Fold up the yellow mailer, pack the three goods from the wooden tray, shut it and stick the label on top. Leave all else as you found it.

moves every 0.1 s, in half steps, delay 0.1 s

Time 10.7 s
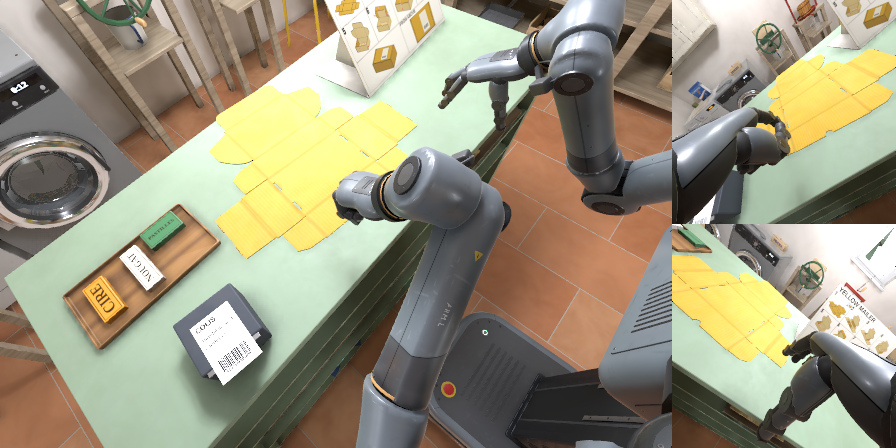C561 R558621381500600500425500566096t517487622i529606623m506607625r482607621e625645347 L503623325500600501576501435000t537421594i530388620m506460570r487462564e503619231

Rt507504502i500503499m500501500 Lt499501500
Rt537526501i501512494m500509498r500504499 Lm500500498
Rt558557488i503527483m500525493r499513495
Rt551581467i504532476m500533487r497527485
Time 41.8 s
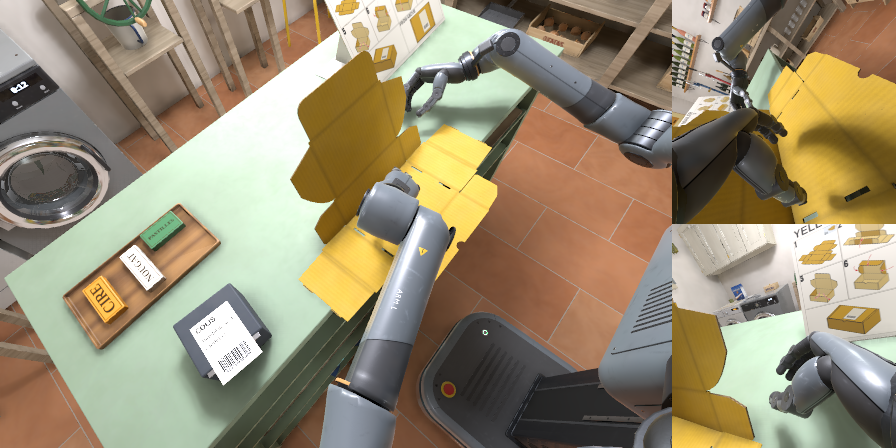C561 R535646415444557440427500568025t517524623i525565625m506567625r486566621e645633366 L516649344476595522440503420080t517501624i528405625m506406624r483405621e493599228

Rt500504500i500495500m500495500r500495500 L489508511476508476500
Rt500504500i500495500m500495500r500495500 L491514509478506478500
Rt500504500m500495500r500496500 L493522507482506480500
Rt500504500 L496528504489504487500
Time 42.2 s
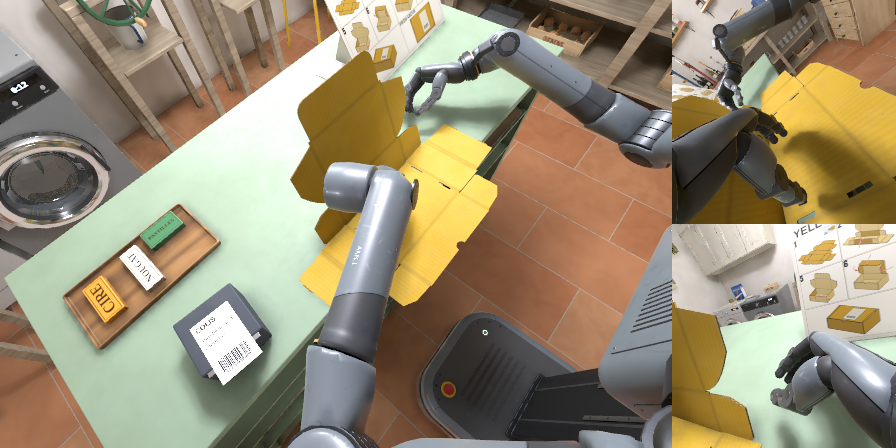C561 R535646415444557440427500568015t517529623i525559625m506561625r486560621e645633366 L514651346495600505436500423080t517501624i528405625m506406624r483405621e492597238

Rt500505500 L498530502
Rt500505500 L500528498
Rt500501500i500499500m500499500 L500524498
Rt500504499i500497499m500498499 Lm500498501
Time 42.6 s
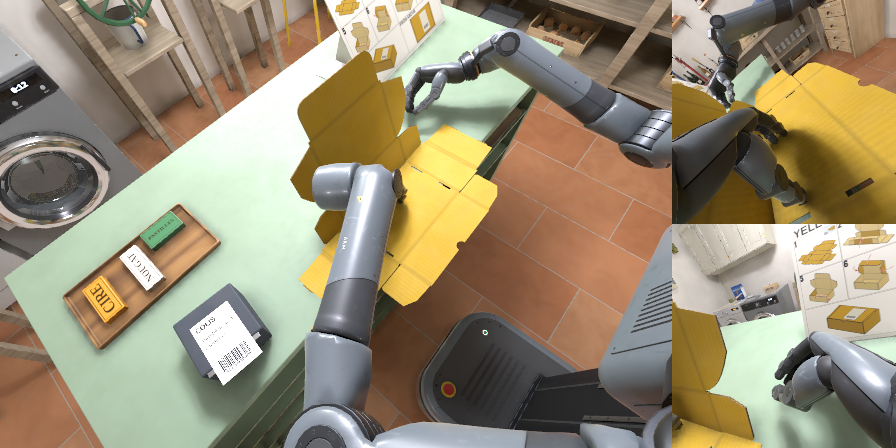C561 R535646415444557440426500568007t517534624i524557625m506557625r486558621e645633366 L513656347501600501435501424079t517501624i528405625m506406624r483405621e493599241

Rt499502500i500500499m500500499
Ri500501500m500501500 Lm500497502
Lt500499500m500496502
Lm500495502
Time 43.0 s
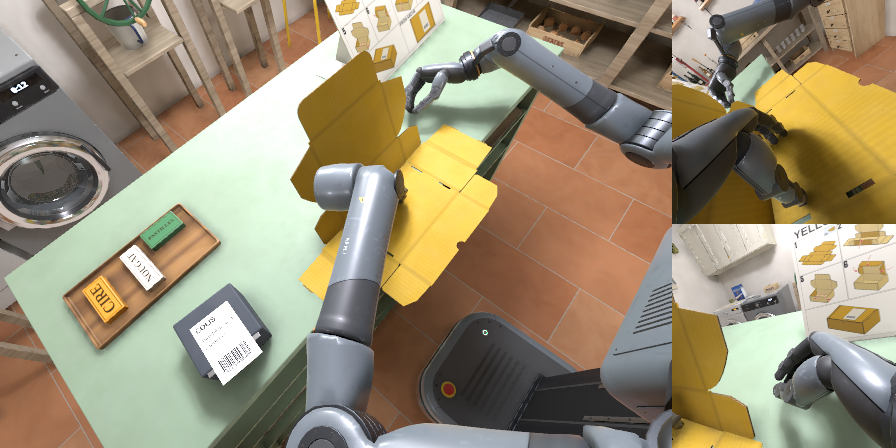C561 R536646415444557440426500568004t517537623i524556624m506557624r486558621e645633366 L514656347500600501435501424080t517502624i528405625m506407624r483405621e493599242

L498524496
R498504504
R495506506 Lm500494502
hold
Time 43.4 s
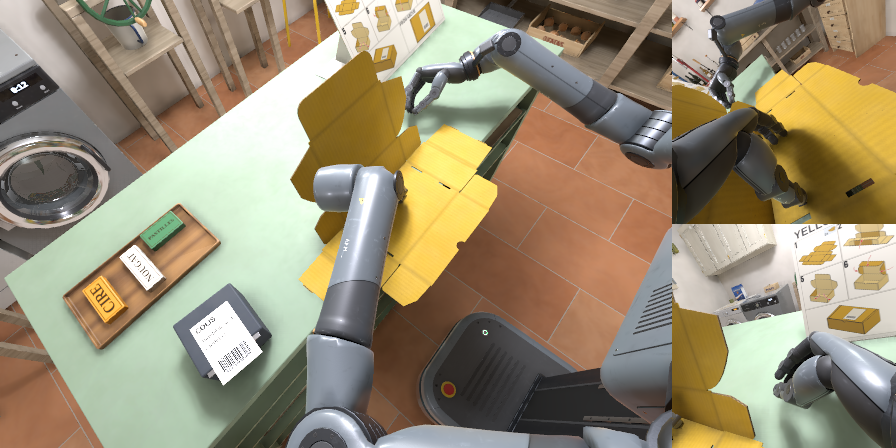C561 R536646415444557440426500568004t516537624i524557625m506557624r486558621e645633366 L514656347500600502435501424080t517502624i528405625m506407624r483405621e493599241

Lm500493502
Lm500493501
hold
R485508486500498498500 Lm500492501
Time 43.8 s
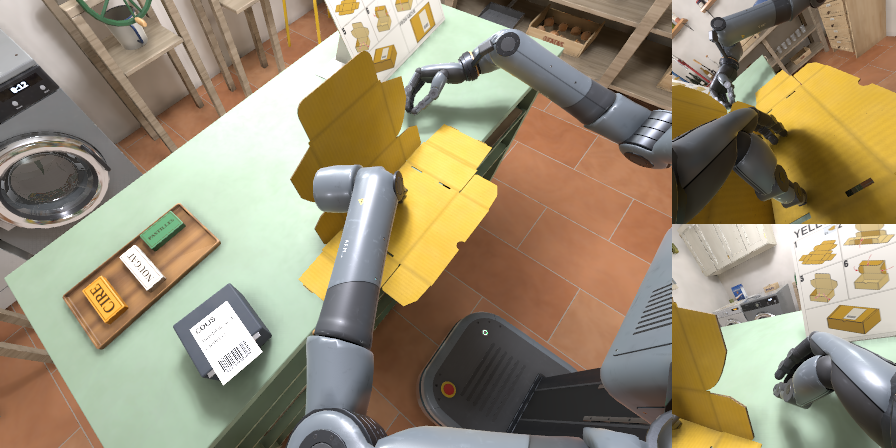C561 R535646415444557440426500568004t516537624i524557625m506557624r486558621e644633366 L514656347500600502435502424079t517502624i528405625m506407625r483405621e493599241

R460518454500496498500
R461520432 Lm500491501
R497514431500498500500
R528508437500502500500
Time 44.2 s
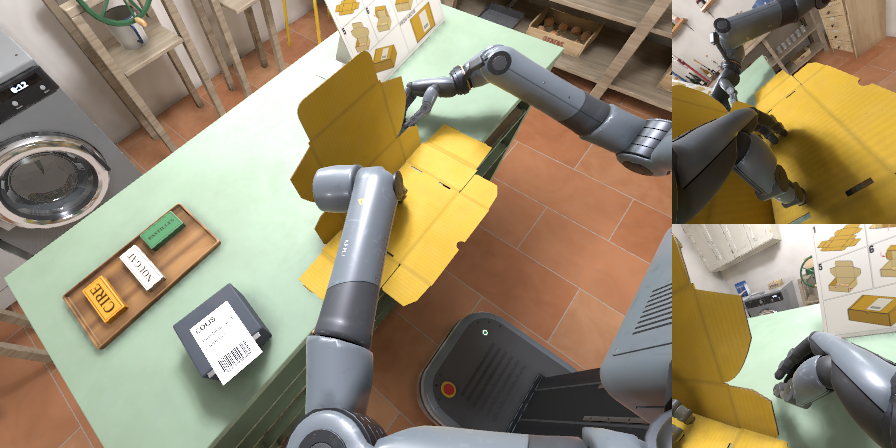C561 R530649404446558439425500566004t516537624i524557625m506557624r486558621e643636364 L513656347500600502435502424079t517501624i528405625m506406625r483405621e493599241

R537506435500510500500 Lt501500499m500491500
R527504430500516500500t501499500
R511502427498522500500e532530419
R493502427498526500500 Lm500490501
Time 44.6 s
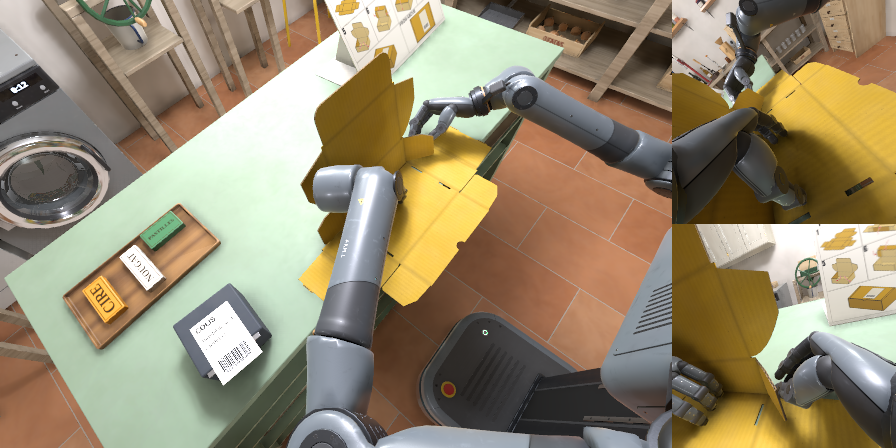C561 R537649390440558445432500573003t517538623i524557625m506557624r486558621e655641352 L513656347500600502435502424080t517502623i528405625m506406624r483405621e493599241

R479502428500526500500t500497501 Lt501499501
R466502434500522502500 Lm500490501
R455502443500518502500t500499500
R458502460500512500500 Lm500490501
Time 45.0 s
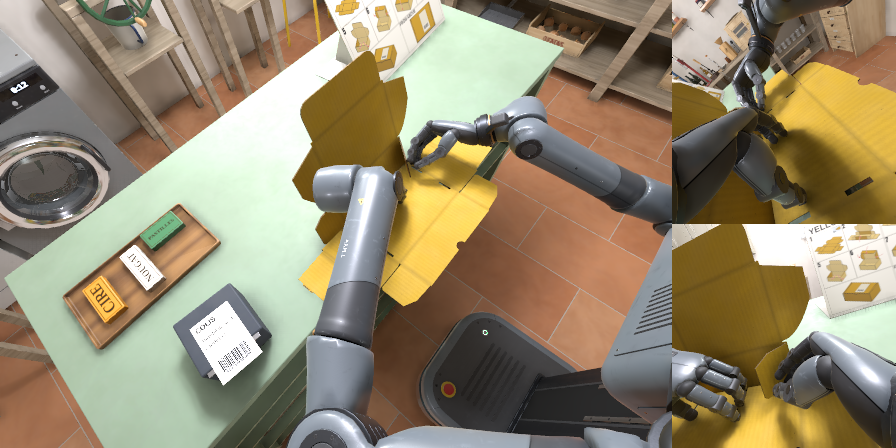C561 R532649375431558457447500585005t517536624i524557624m506557624r486558621e654648332 L513656347500600502435501424080t517501623i528405625m506405624r483405621e493599241

R478504484t500501500
R492504499
Lt501501500
hold
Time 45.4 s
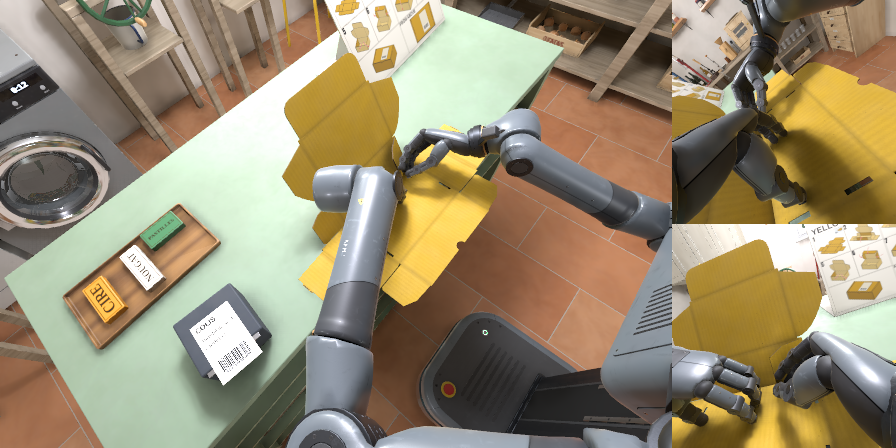C561 R528649371429558460450499587004t517537624i524557624m506557624r486558621e649650326 L513656347500600502435502424079t517501624i528405625m506405625r483405621e493599241

hold
Lt501501500
Lm500490500
hold
Rm500499500
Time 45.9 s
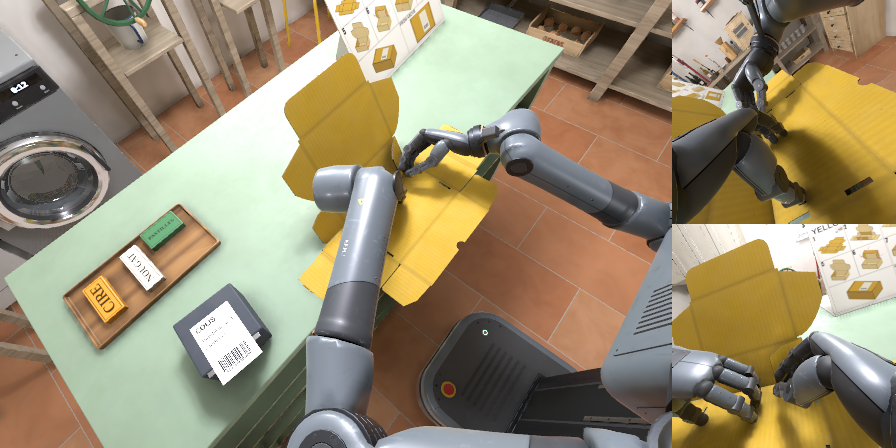C561 R528649371429558459450500587004t517537624i524557624m506557624r486558621e649650326 L513656347500600502435502424080t517501624i528405625m506405625r483405621e493599241

hold
L500524498t500501500m500492501
hold
Rm500501500
hold
Lm500493501
R511502513498494500500
R535500534498480500500
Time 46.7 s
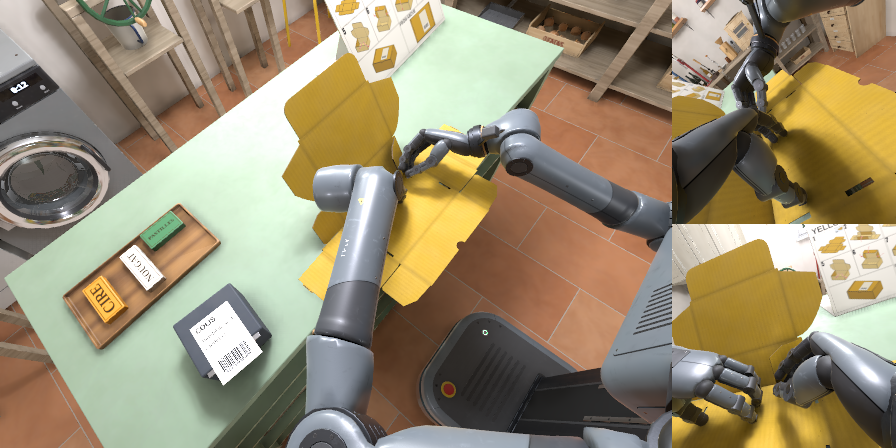C561 R528649371429558459450500587004t517537624i524557624m506557624r486558621e649650326 L513656347500600502435502424081t517501623i528405625m506404625r483405621e493599241

R557494552500470498500t500495500i501506500m500505500r500505500
R572486560500472498500t500489500i501512500m500511500r499508500 Lm500494501
R573480550504476500500t500489500i501512500m500511500r499508500 Lm500494501
R563480530514478503500t500492500i501507500r499508500
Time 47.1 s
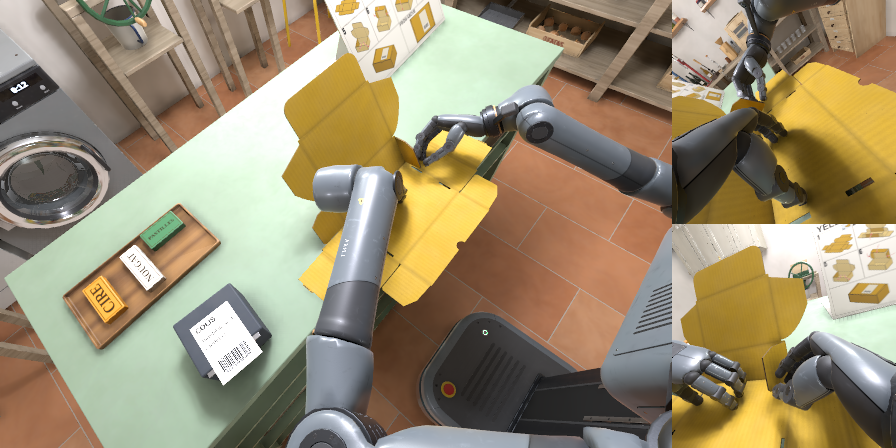C561 R540648379438558448436500576013t517532624i525562624m506562624r486562621e661643341 L514656347500600502435502424081t517502624i528405625m506404625r483405621e493599241

R549484511521480506500e545476509
R534490497525480507500r500503500e534482499 Lm500494501
R525494490527478507500e528484501
R521496488527478507500
